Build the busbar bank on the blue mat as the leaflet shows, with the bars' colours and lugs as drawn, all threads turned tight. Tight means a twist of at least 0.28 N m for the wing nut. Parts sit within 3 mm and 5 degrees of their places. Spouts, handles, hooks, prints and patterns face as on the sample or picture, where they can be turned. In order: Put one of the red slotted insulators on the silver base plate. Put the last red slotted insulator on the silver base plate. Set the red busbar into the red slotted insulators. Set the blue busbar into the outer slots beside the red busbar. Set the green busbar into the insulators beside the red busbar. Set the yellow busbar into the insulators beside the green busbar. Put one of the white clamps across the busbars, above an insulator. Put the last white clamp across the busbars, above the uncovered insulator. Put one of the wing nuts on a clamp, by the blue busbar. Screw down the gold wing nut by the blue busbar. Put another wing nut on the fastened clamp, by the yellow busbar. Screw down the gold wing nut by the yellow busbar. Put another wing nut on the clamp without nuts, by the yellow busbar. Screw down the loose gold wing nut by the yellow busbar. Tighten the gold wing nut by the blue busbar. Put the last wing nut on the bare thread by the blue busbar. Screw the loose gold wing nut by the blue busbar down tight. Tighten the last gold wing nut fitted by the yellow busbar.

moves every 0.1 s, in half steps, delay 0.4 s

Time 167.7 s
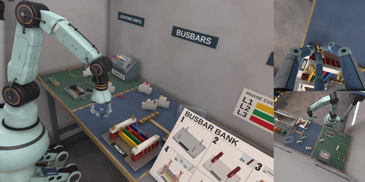C530 R468637429499600501580500560010t500489646i513507647m489506646e396537455

R572504420498424499500
R574504421500424497500
R574504421500424497500
R575506419500424497500
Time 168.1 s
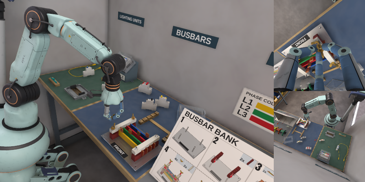C530 R483631414499600501532499595010t500489646i513507647m489506646e409541447

R569510427498428499500
R546524450498450499500
R523536475500476497500m514495493
R509524492500492497500
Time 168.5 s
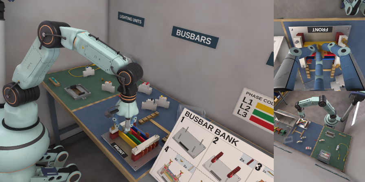C530 R500631396499600501474499597010t500489646i513507647m489506646e425551435

hold
R499502502
hold
hold
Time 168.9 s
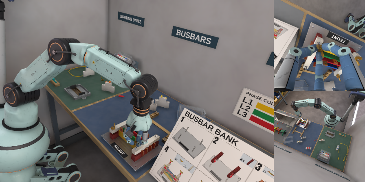C530 R511636385499600501440499580010t500489646i513507647m489506646e436563425

hold
R503504500
R504508501502500501500
R504510501503500503500
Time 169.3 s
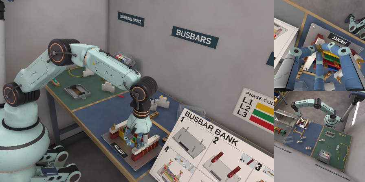C530 R511637385500600500440500580010t500489646i514507647m489507646e436563425

R504510501
R502510501
R500510500
R500510500
R500510500i485493492m513493492
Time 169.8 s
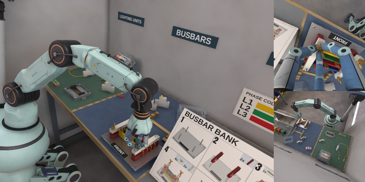C530 R511638385499600501440498580010t500489646i514507647m489507646e437564424

hold
R500502500
hold
hold
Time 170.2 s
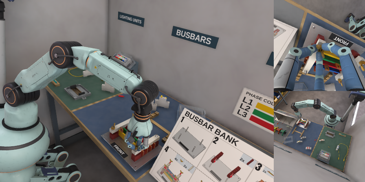C530 R512641385499600502440498580010t500489646i514507647m489507646e437565424

R498502499500544500500
R498502499499588502500
R498502499502604501500
R498502499500606500500
R497502497500604500500
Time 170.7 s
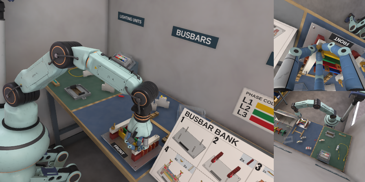C530 R512641385499600502443498582010t500489646i513507647m489506646e437565424

R497502500500604500500
R497502500500606500500
R497502500500606500500
R497502500500606500500
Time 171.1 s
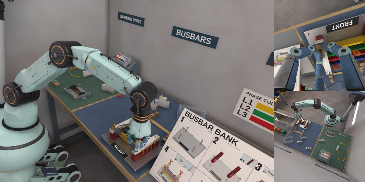C530 R511641385500600502517498598010t500489646i514507647m489506646e437564424

R499502502500604500500
R499502502500604500500
R499502502500606500500
R500502503500604500500i484494492
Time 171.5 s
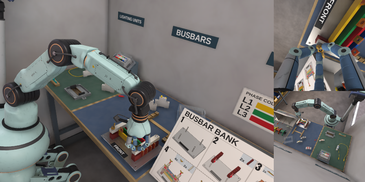C530 R510641385501600502583498556010t500489646i514507647m489506646e436563425

R500502503500604500500
R500502503500606500500
R500502503500604500500
R502502501500604500500
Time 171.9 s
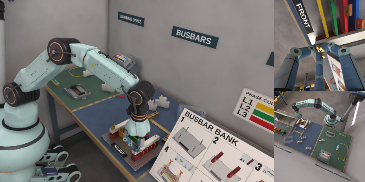C530 R510641385502600500598498480010t500489646i514507647m489506646e435562426

R502502501500596500500
R502502501500562500500
hold
hold
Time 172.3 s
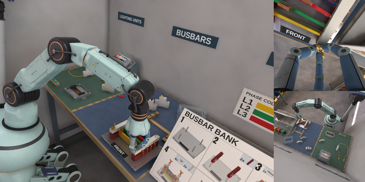C530 R510641386501600499554498416010t500490646i513508647m489506646e435562427

R500502500500500500500
hold
hold
Rt500507497i488495494m511495495
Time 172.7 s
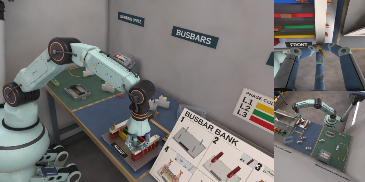C530 R510641386501600499519498402010t500490646i513508647m489507646e435562427

Rt500502499i496498498m504498498
Rt500499500i501500500m499500500
Rt500497500i503502500m497501500
Rt500495500i504502500m496502500
Rt500488500i508505500m492505500
Rt500490500i505503500m494504500
Ri502501499
R500496500i499500500
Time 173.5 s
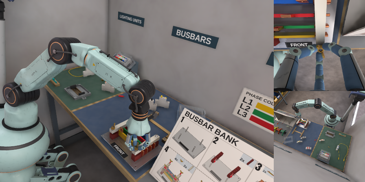C530 R510641386501600499519498402014t500488646i515509647m487507646e435562427

R501480498
R499464494497500500500
R500460474490500500500
R499464453481500498500
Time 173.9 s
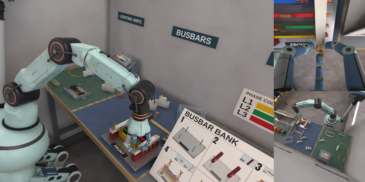C530 R510642386501600499519498402030t500477646i521512647m481511646e435562427

R499472440475500496500
R498474439474500494500
R497480449478500495500
R499488466484500497500
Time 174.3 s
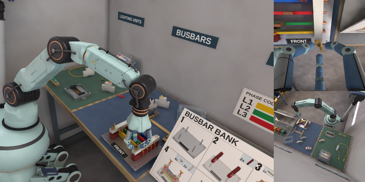C530 R510635383501600495519495402030t500477646i520512647m480512646e435561427

R501494483
R501498496
hold
hold
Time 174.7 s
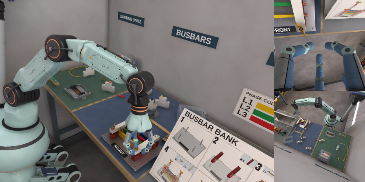C530 R510630370505597478519478404030t500477646i520512647m480512646e433559426

Rt500488501i511506500m490506501
Rt500477501i521512500m479512501
Rt500467500i530517500m470517500
Rt500463499i533519499m467519499
Rt500462499i533519499m466519499
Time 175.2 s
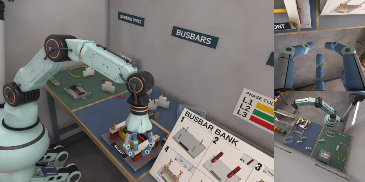C530 R510629368505597475519474405031t500476646i520512647m480512646e433559426

Rt500473499i524513499m476514499
Rt500487500
Rt500497500
hold
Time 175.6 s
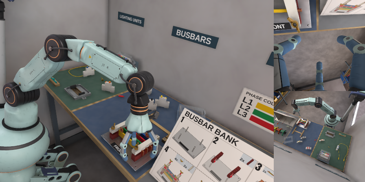C530 R510629368505597475519474405106t500438647i552531648m448530648e433559426

R500502500
R500512500
R500524500
R500528500
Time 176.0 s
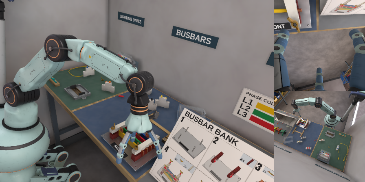C530 R510629368505597475519474405142t500418647i571541647m429541647e433559426

R502526501
R507516508
R513506516
R519502515
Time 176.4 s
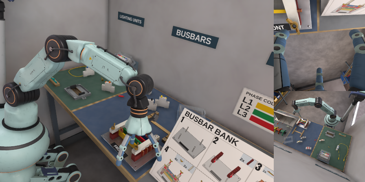C530 R510632368505597475519474405142t500418647i571541647m429541647e433560426

R525502507
R528500497
R526500490
R521502484
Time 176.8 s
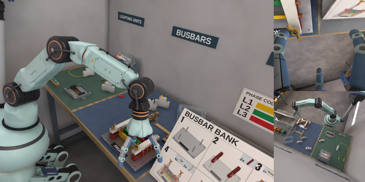C530 R512635370505597475519474405142t500418647i571541647m429541647e434561427

R516502480t500501500
R509500476
R502500476t500503501
R493500477
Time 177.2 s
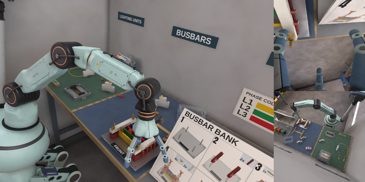C530 R518635369505597475519474405142t500417646i571541647m429541647e438565425

R485500480t500505502
R479500485
R472500493
R470500502
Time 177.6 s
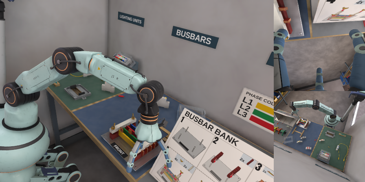C530 R519635365505597475519475405142t500415645i571541647m429541647e440569421

R474500510
R479500516
R484500520t500498499
R491500524t500497499
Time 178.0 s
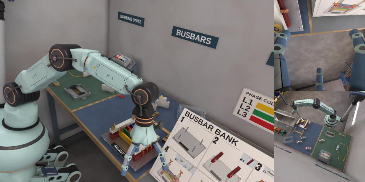C530 R514635362505597475518474405142t500421648i571541647m429541647e438566421

R500500526t500496498
R507500523t500495498
R515500520t500495498
R523500513
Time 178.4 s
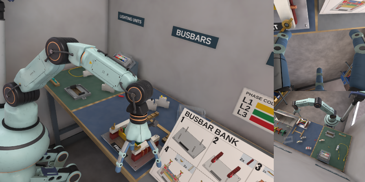C530 R510635365505597475518474405142t500422648i571541647m429541647e434561424

R528500507
R527502499t500497499
R526500490
R523500485
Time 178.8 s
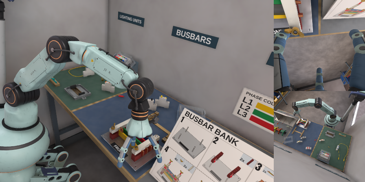C530 R512636370505597475519474405142t500419647i571541647m429541647e434560427

R516502480t500501501
R509502476t500503501
R500500474t500504502
R493500477t500505502
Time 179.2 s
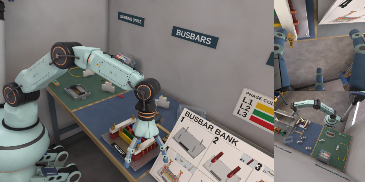C530 R518635369505597475519474405142t500415645i571541647m429541647e438565425

R485500480t500506502
R479500485t500506502
R472502490t500505502
R470500502
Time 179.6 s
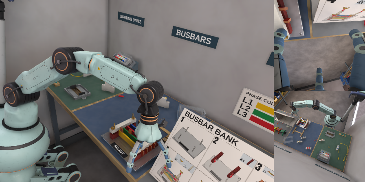C530 R519636365505597475519475405142t500414645i571541647m429541647e440569421

R473500511
R479500516t500499499
R484500520t500497499
R492500522
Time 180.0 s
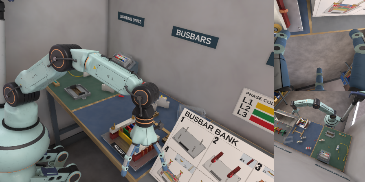C530 R514636362505597475518474405142t500420647i571541647m429541647e438567421

R501498524t500495498
R505500517
R502500507t500495498
hold
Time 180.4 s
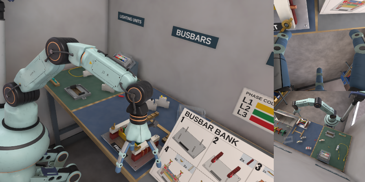C530 R510636365505597475518474405142t500422648i571541647m429541647e434561424

hold
R508500509
R516500515
R521500515
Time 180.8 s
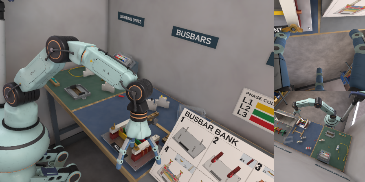C530 R510636368505597475519474405142t500418647i571541647m429541647e434560426

R525500507
R525500497
R523502490
R520502485
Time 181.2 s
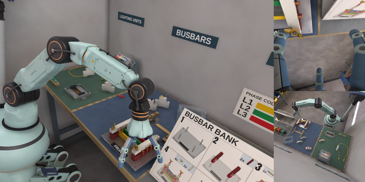C530 R512636370505597475519474405142t500417646i571541647m429541647e434561426

R516500480t500502501
R509500476
R502502476t500504502
R495500478t500505502
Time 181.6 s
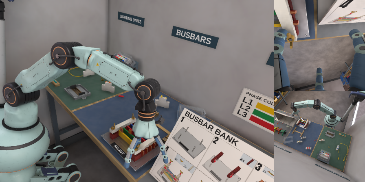C530 R518636369505597475519474405142t500415645i571541647m429541647e438565425

R488500480
R480500484t500505502
R475500490t500505502
R473500499
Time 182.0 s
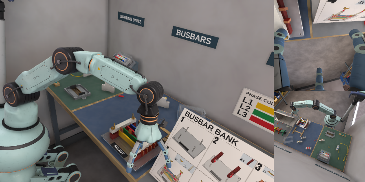C530 R519636365505597475519475405142t500415645i571541647m429541647e440569421

R474500507
R477500512
R481500518t500498499
R487500523
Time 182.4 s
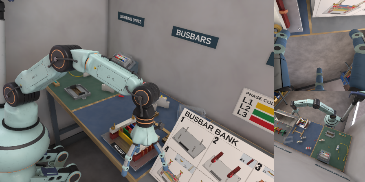C530 R515636362505597475518474405142t500420648i571541647m429541647e438567421

R496500525t500496498
R504500524
R511500522t500495498
R517500517
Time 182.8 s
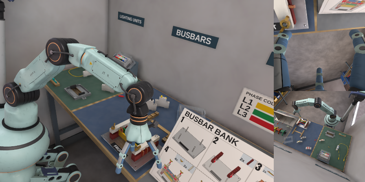C530 R510636365505597475518474405142t500422648i571541647m429541647e434562424

R524500512t500496498
R526500506
R525502497
R523502490t500499500
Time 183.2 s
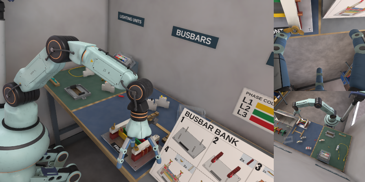C530 R511636370505597474519474405142t500419647i571541647m429541647e434560427

R521502484
R515500479t500501501
R509500476t500503501
R500500477t500504502
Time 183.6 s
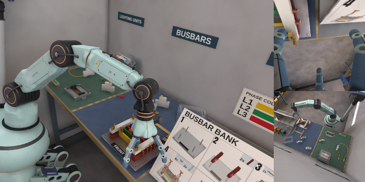C530 R516636370505597475519474405142t500416645i571541647m429541647e437564426

R495500478t500505502
R487500482t500506503
R480500486
R485500490t500506502
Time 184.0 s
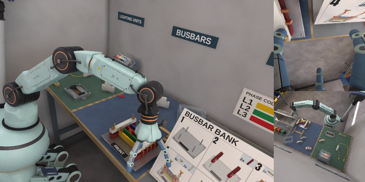C530 R519636366505597475519475405142t500414645i571541647m429541647e440569422

R495496496t500502501
R503486500
R507476503
R506474505t500498499
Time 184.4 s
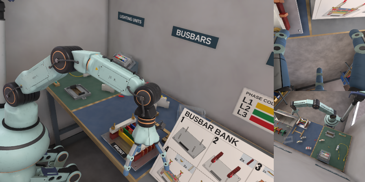C530 R517636363505597475518475405142t500418647i571541647m429541647e439568420

R505478504
R502486501
hold
hold
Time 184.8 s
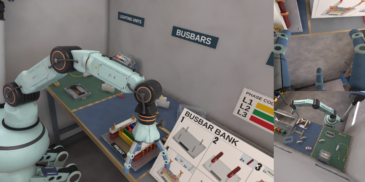C530 R517633362505597475518474405142t500420648i571541647m429541647e439568420

hold
R496498525501484498500t500512500i490494500m511494500
R493494551504464495500
R488488575505448494500t500511500i490495500m509495500
R487488587505440494500t500507499i491495499m508495499
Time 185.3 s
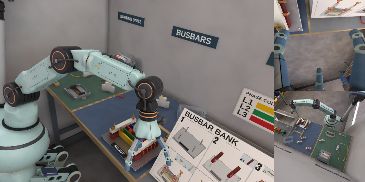C530 R518630363505597475519474405142t500418647i571541647m429541647e439568420

R487490592504436495500t500506500i490495500m509494500
R487492595503434497500t500505500i490495500m509494500
R487496595498434499500t500506500i490494500m510494500
R487498595496434502500t500507500i490494500m510495500
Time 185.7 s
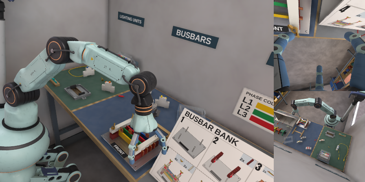C530 R516629373513597479540475412124t500430647i561535647m439535647e433559427

R487500595495434503500t500508500i490494500m510495500
R487504595495436506500t500508500i490494500m510494500
R489508596495434509500t500508500i490494500m510494500
R490510595497434510500t500508500i490494500m510494500
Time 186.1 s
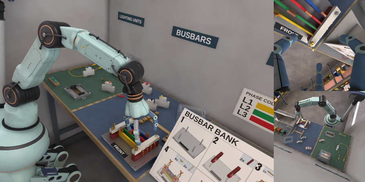C530 R513628394524596489577474442103t500437647i550529647m449529647e423549438

R490512592500436510500t500508500i489494500m511494500
R491514588500440510500t500511500i489494500m511494500
R492510571501452508500t500512500i489494500m511494500
R494506549502466507500t500512500i494496500m510494500
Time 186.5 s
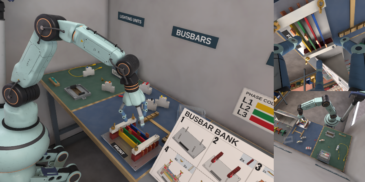C530 R510628415524597497596476488079t500447647i538522647m461522647e417545446

R497504523502482504500t500513500i495497500m505497500
R499502507t500513500i496498500m504498500
R500500500500500500500t500504499i494497498m506497498
Rt500513494i480489490m519489490
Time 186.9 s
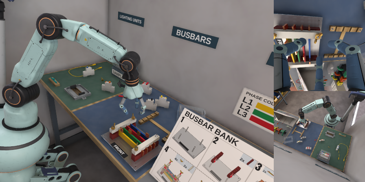C530 R508631434517598505593483531052t500459647i526515647m474515647e417545450

R500504500t500503499i497498499m503498499
R501518506500498500500t500512497i490494495m510494495
R502532510t500498503i509505505m491505505
R502536507502498501500t500499502i505503503m495503503
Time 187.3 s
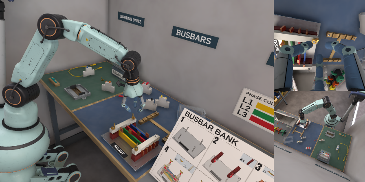C530 R508631438515599506591484538033t500473647i520512647m480512647e418546451

R500532503t500497503i508504504m492504504
R500520500500500500500t500500501
Ri502501501
Rm499501500
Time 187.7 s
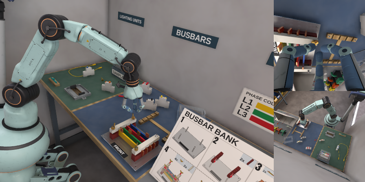C530 R508635439515599506591484539012t500482644i510506643m490506643e419546451

hold
R502500501500502500500
R504498501500516500500
R507498501500530500500
